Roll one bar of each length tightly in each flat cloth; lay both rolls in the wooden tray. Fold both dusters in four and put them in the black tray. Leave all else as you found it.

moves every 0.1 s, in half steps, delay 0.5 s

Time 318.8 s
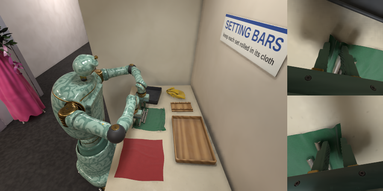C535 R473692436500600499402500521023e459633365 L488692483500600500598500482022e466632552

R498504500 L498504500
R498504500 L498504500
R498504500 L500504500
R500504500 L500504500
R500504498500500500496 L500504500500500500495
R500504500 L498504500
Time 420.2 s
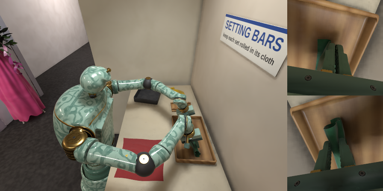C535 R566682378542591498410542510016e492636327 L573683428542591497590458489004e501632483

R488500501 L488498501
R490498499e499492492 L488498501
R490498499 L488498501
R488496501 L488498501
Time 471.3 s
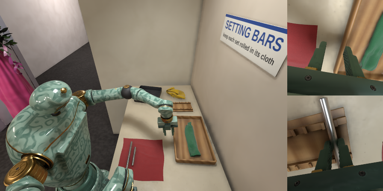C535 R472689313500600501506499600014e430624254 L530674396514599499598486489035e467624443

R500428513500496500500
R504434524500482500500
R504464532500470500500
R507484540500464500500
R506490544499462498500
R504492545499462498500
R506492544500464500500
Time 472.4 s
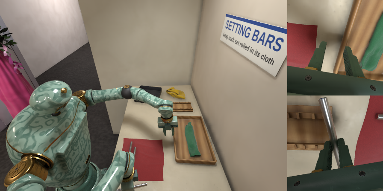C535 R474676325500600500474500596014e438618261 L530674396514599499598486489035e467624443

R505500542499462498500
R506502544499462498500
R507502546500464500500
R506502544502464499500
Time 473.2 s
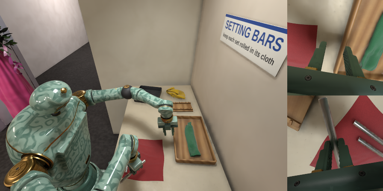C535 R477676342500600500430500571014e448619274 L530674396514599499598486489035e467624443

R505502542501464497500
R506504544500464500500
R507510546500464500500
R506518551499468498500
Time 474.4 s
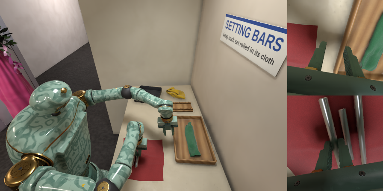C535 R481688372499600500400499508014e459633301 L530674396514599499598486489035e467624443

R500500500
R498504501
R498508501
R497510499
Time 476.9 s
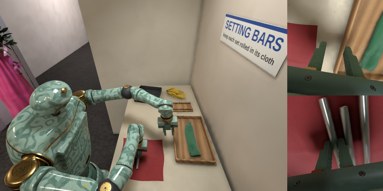C535 R481693372500600500400500508023e459638302 L530674396514599499598486489035e467624443

hold
R498490501
R498482501
R498478501
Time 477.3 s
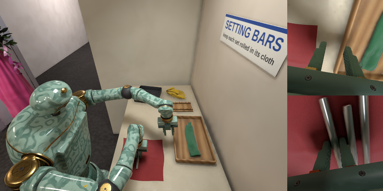C535 R481693372500600501400500508019e459638302 L530674396514599499598486489035e467624443

R500480500
R500488500
hold
R497498499
hold
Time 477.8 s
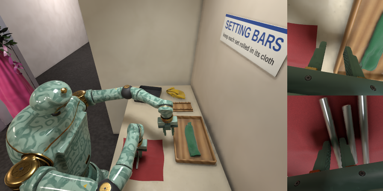C535 R481691372500600501400500508019e459637302 L530674396514599499598486489035e467624443

R497498499500500500516
R494498500
R488496502500500500517
R484494501
R484494501500500500516
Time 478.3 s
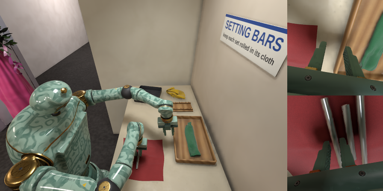C535 R481689372500600501400500508019e460635302 L530674396514599499598486489035e467624443

R484496501
R482498502500500500517
R480502502
R482504502
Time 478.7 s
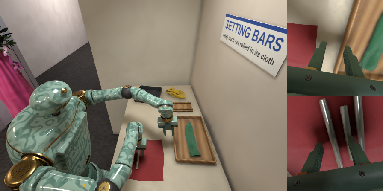C535 R480688372500600501400500508051e460635302 L530674396514599499598486489035e467624443

R487502500
hold
hold
hold
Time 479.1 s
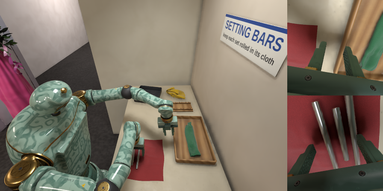C535 R476688372500600501400500508084e459634301 L530674396514599499598486489035e467624443

R500502500
R498506501
R498510501
R498510501
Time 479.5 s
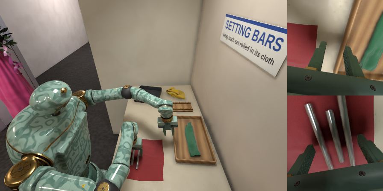C535 R474688372500600501400500508084e459634301 L530674396514599499598486489035e467624443

R500512500
R500512500
R497510499
R497506499
hold
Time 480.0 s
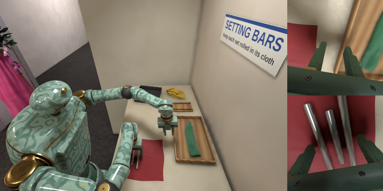C535 R474690373500600501400500508084e459635301 L530674396514599499598486489035e467624443

hold
hold
R498498501500500500488
hold
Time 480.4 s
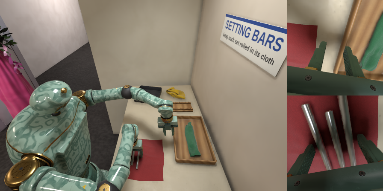C535 R474692372500600501400500508084e459636301 L530674396514599499598486489035e467624443

hold
hold
hold
hold
R500500500499500498494
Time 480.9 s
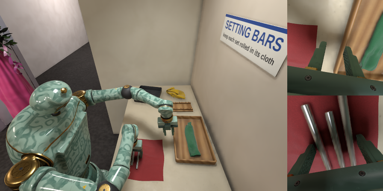C535 R474693372500600501400500508072e459637301 L530674396514599499598486489035e467624443

hold
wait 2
R498498501500500500494
hold
R498498501500500500495
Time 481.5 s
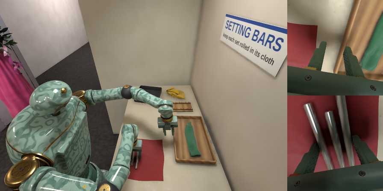C535 R474693372501600501400501508066e459637301 L530674396514599499598486489035e467624443

hold
R500500500500500500495
hold
R500498500500500500496
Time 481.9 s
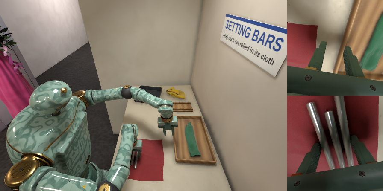C535 R474693372501600500400501508060e459637301 L530674396514599499598486489035e467624443

hold
R498498501500500500495
R497500499
hold
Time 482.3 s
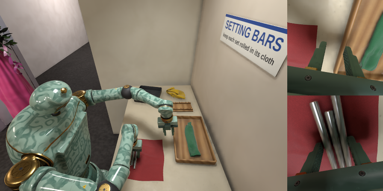C535 R474693373500600500400500508050e459637301 L530674396514599499598486489035e467624443

hold
hold
hold
R498500501500500500507
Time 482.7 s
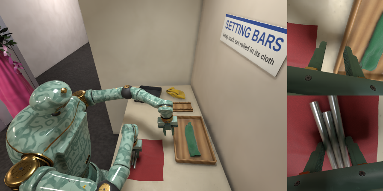C535 R474692373500600500400500508043e459636301 L530674396514599499598486489035e467624443

R497498499
hold
hold
hold
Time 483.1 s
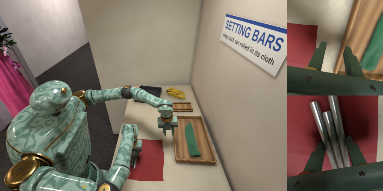C535 R474692372500600501400500508043e459636301 L530674396514599499598486489035e467624443

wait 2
R498486501 L476500504501498502496
R498472501 L452500509499498504494
R494470496 L443500512500498506500
R491478490500500500495 L444502510500498506500
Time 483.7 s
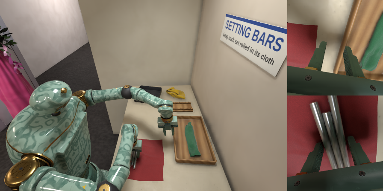C535 R473692372500600501400500508050e459636300 L530674396514599499598486489035e467624443

R488486483 L443504506500498506500
R484492478500500500496 L442504504500500506500
R481494475 L442504504500500506500
R479496475498500501496 L442504504502500506497
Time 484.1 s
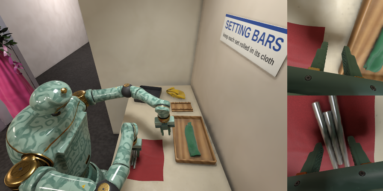C535 R473689372500600501400500508050e459634300 L524674397512599499599488490029e467624447

R481496475 L442504504502500506500
R481496475500500500497 L442502504501500508500
R481498473 L442502504
R479498475500500500496e490504476 L442504504500500506500
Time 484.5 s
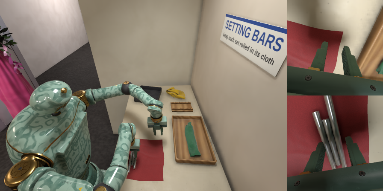C535 R471686368500600501400500508042e459632297 L513675398509600499599491491029e465624456

R479498475e490504476 L444504503500500506500
R480498477 L444504503500500506497
R482498478 L444508501502500506497
R481498481498500501497 L445510499
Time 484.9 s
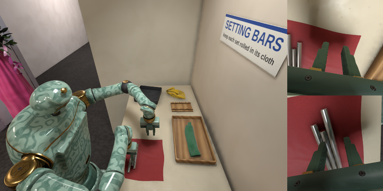C535 R467686363501600501400501508035e457631291 L501676399505600500600495491026e464625461

R482502483 L445512499
R482502485 L447512498
R482504485 L448512496
R482504485500500500497 L448512496
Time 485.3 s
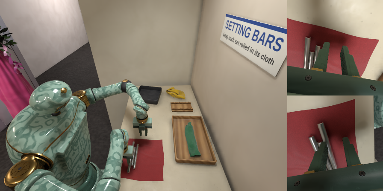C535 R463686358501600501400501508031e455631285 L489678399501600500600499491023e462626466

R481504485 L446514496
R481504487 L447516498
R484508488 L451522497
R487512492 L457528497
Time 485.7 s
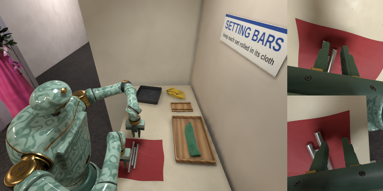C535 R459686354501600500400501508028e453631281 L477681398500600500600500491023e461629469

R492522494 L466538498
R494528496 L477540499
R497520499 L487526500
R497508499
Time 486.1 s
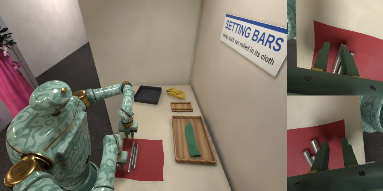C535 R456687351501600500400501508025e451631278 L467684398500600500600500491023e461632470

R498500501
L498498501
hold
R500500500 L500502500
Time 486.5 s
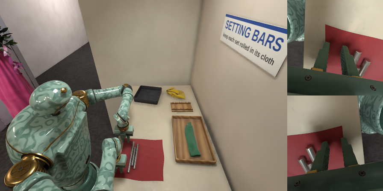C535 R454692350500600500400500508025e450634277 L461692397500600500600500491023e460637470

R500502500
R498504501 L497504499
R498504501 L497504499
R497504499 L498504501
R499504498 L500504500
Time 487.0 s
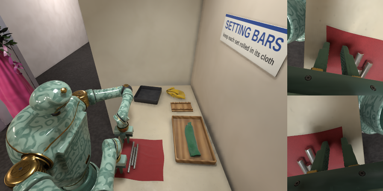C535 R454692350500600500400500508025e450635277 L461692397500600500600500491023e460638470

R500504500 L500504500
R500506500500500500494 L500504500500500500497
R502504499
R502504499500500500496 L502504499500500500494
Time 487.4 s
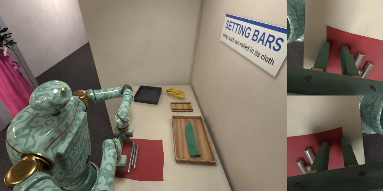C535 R454693350500600500400500508025e450636277 L460693397500600500600500491023e460638469

R504504499 L502504499
R504504499500500500496 L504504501500500500497
R506502498
R504502499500500500497 L504504501500500500497
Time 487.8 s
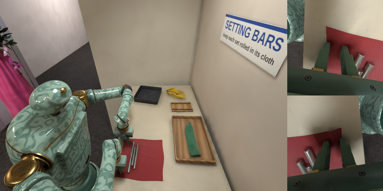C535 R454693350500600500400500508019e450636277 L461693397500600500600500491020e460639469

R504504499 L504504501
R504504499500500500497 L504504499500500500497
R506504500 L504502499
L504504501500498500497
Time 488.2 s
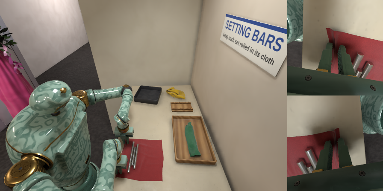C535 R455693350500600500400500508013e450636277 L461693397500600500600500491013e460639469

R504502499 L504504501
R504502499500500500497 L504504501500500500500
R504504499
hold
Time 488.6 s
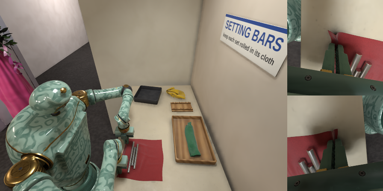C535 R456693350500600500400500508003e450636277 L462693397500600500600500491004e460638469

R502504499 L500502500500500500504
hold
R502504499500500500504 L500504500
hold
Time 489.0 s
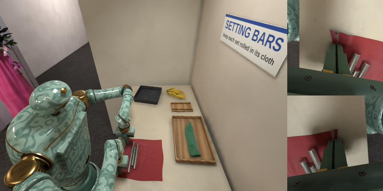C535 R456693350500600500400500508002e450636277 L463693397500600500600500491002e460638469

hold
hold
R500502500
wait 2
R502492499499500504500 L502492499501500504500
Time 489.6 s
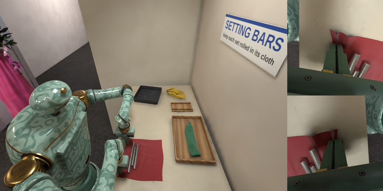C535 R457693350500600501400500508002e450636277 L463693397500600500600500491002e460638469

R504480501501500508500 L504482501501500508500
R506474500501500508500 L506478500499500511500
R506476500499500511500 L506480498501500510500
R506482500499500511500 L506484498502500512500
R508484499501500510500 L508486498502500512500
R508486499501500510500 L508486499499500511500
R508486499501502510500 L506486500499500511500
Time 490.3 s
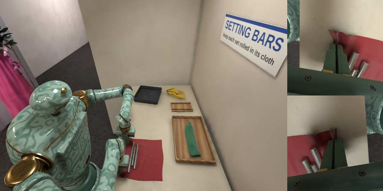C535 R457692350497600500400497508002e450635277 L463692397497600500600503491002e460638469

R509488501501500510500 L508488499501498510500
R510490499501500510500 L508492499501500510500
R510492499501500510500 L510494499501500510500
R510494499501500510500 L511494501501500510500
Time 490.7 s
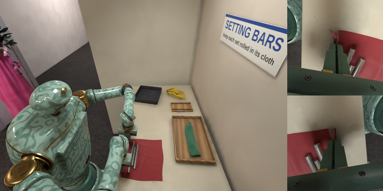C535 R459688349490599500401490508002e451632278 L465688397489599501599511491002e461636468

R513494500501500510500 L510494499501500510500
R513494500501500510500 L510494499499500511500
R512494498501500510500 L510494499499500511500
R512496498499500511500 L513496500501500510500
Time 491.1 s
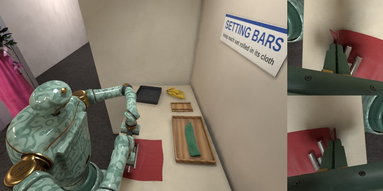C535 R461685349482598501402482508002e451630279 L467686397481598501598519492002e462634467

R513498500499500511500 L513498500501500510500
R513498500501500510500 L513498500501500510500
R512500498501500510500 L511500501501500508500
R512502498501500510500 L510502499501500508500
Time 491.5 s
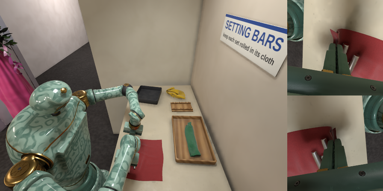C535 R464684349474597502404474508002e452630280 L469685397474596502596527492002e462634465

R513502500501500510500 L512502498501500510500
R513502500501500510500 L512502498501500510500
R512504498501500510500 L510504499499500511500
R510506499501500510500 L508506499499500511500
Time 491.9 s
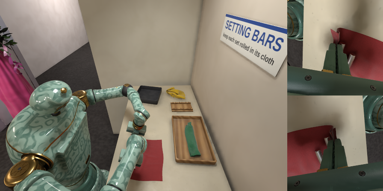C535 R466683349467594502406467508002e453630282 L472684397466594502594534492002e463633462

R508508499501500510500 L508506499501500510500
R510508499499500511500 L508506499501500510500
R512510498 L510508499501500508500
R513512500499500504500 L511512501
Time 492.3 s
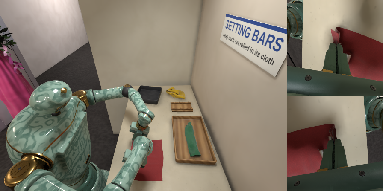C535 R470684349459591502409459508002e455631286 L475685396459591503591541492002e465633459

R508508499 L506508500501500502500
hold
R498500501 L500498500
hold
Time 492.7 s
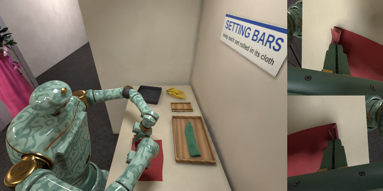C535 R472686349452588503413452508002e456632288 L477686396452588503588548492002e465633456

hold
hold
R497500499500500494510 L498500501499500492510
R496500499499500485500 L496500501499500485500
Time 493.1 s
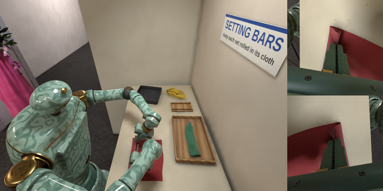C535 R474687349450587502414450508002e456633290 L478688396450587503586550493002e466634454

R496500499498500482500 L494500500498500482500
R496500501498500480506 L496500499498500482506
R498500501498500482500 L498500501500500481500
R498500501498500482506 L496498501500500481506
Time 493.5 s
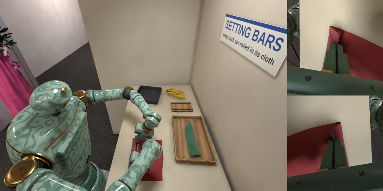C535 R474688349451587502413450508002e456633290 L478688396450587503586550493002e466634454

R496500499498500482500 L496498501498500480500
R496498501498500482500 L496498501498500482500
R498498501500500487500 L498500501499500490500
hold
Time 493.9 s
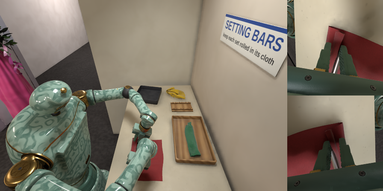C535 R473688349461592502408461508018e455633286 L478688396461592502592539492018e465634458

hold
L498498501
hold
L498498501499500498500
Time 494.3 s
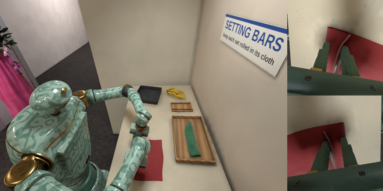C535 R473688349475597501403475508024e454632283 L477688396475597502597525492024e463634462

R500500500501500496500 L502500499500500494500
R502500499499500492500 L504500499499500492500
R504500499499500490500 L504500499499500490500
R504502499498500488500 L502500499499500490500
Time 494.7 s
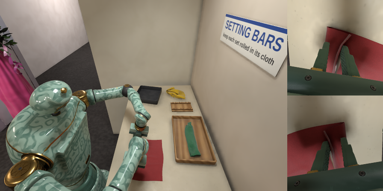C535 R473688349476597501403476508024e454633283 L477688396476597501597524492024e463634462

R504502501498500488500 L502500499500500487500
R504500499499500490500 L504500499500500487500
R504500499501500489500 L504500501499500490500
R506502498500500487500 L506500500499500490500
